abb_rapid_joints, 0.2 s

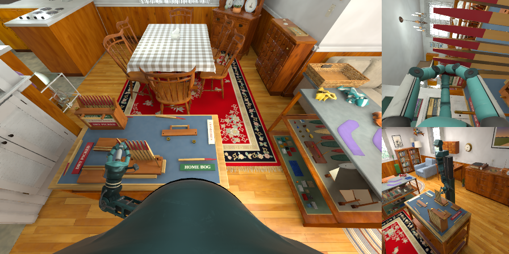R joints -74 13 67 -126 -93 -50, 415 346 1089, 99 10 0, -4 39 -92, 7, tips 0 -9 150, 7 4 151, -16 9 154. Torso joints 793. Base. Camera 103 1 1679, 59 1 -81, 1 -100 0
MoveAbsJ [-73.7,13.4,66.6,-126.2,-92.9,-50.4], vmax, fine, tool0;
g_MoveTo 7.4;
Set_thumb [0.0,-9.5,149.9];
Set_index [7.4,4.3,151.5];
Set_middle [-15.5,9.0,153.6];
Set_torso [793.2];
Set_base [0.0,0.0,0.0];

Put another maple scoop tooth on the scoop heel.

MoveAbsJ [-73.7,13.9,63.7,-125.5,-95.1,-47.2], vmax, fine, tool0;
g_MoveTo 0.4;
Set_thumb [0.0,-6.6,148.5];
Set_index [-1.7,-0.5,146.3];
Set_middle [-1.3,0.9,146.5];
